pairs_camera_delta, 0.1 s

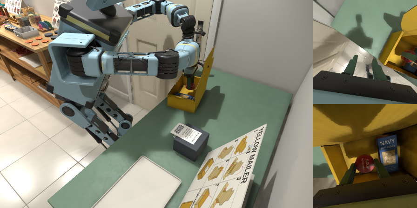R 197 -116 1140, 7 80 60, -42 56 -71, 54. L 212 -301 1247, 16 79 59, -24 62 -75, 42. Base. Camera 715, 0 -77 -64

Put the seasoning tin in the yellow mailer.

R: position x=+0 y=+33 z=+26 rotation rx=+0.0 ry=+0.2 rz=-0.3 grip=-9 | L: position x=+0 y=+0 z=+0 | base forward=+0 left=+0 turn_left=+0.0
